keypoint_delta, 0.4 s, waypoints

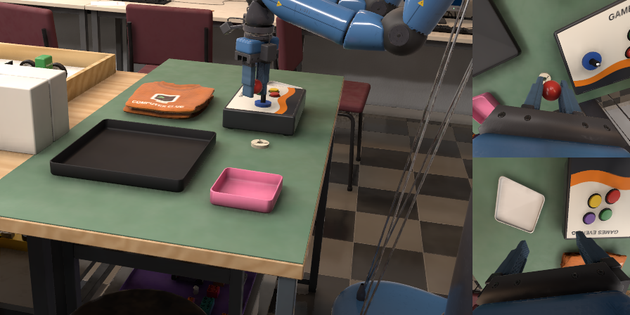R 79 402 1702, 0 100 -1, -5 -1 -100, 94. L 62 405 1374, 0 100 0, 72 0 69, 32. Base. Camera 528, 2 39 92, 100 -5 0

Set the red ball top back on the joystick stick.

R500500507500499502499500502 L527500576476500479522501523 B500500500
